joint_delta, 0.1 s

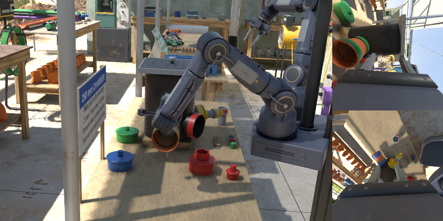R joints 20 -2 -20 83 11 76 49, 383 -468 1152, 44 21 -87, -90 12 -42, 42. L joints 36 44 -7 95 72 88 -71, 495 272 955, 45 -89 0, -15 -8 98, 69. Torso joints 496. Base. Camera -222 1651 1420, 44 -85 -30, -88 -47 4

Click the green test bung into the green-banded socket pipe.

R500500500500499500501500 B500512542
